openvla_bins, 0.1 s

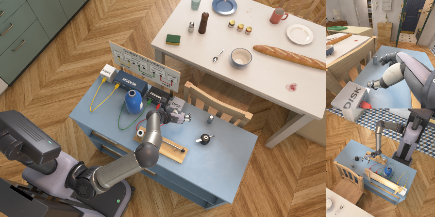R 105 21 1323, 35 -30 89, 87 44 -20, 59, tips 12 3 104, 20 75 106, 5 76 105, -9 34 55. Base. Camera 1352, 1 -42 -91

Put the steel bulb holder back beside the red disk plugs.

142 132 130 127 126 125 187 128 128 128 128 128 128 128 128 128 128 128 128 128 128 128
